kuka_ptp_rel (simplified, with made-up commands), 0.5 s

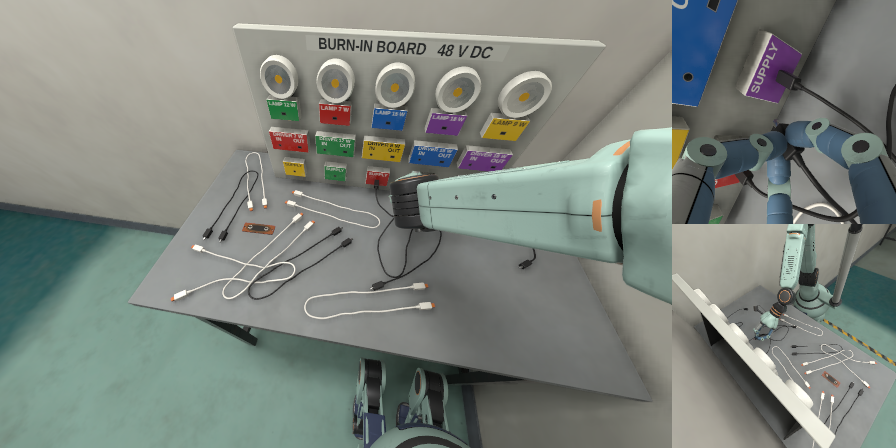R joints -24 0 124 86 -30 111, 515 102 901, 75 -15 -64, -64 6 -76, 5, tips 0 -6 143, 13 3 145, -11 2 145. Torso joints 87. Base. Head 10 54. Camera 73 223 1324, 59 10 -80, 17 -99 0

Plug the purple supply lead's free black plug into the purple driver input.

PTP_REL {A1 7.40, A2 -13.28, A3 7.07, A4 8.01, A5 3.35, A6 -29.50}
GRIP(0.0)
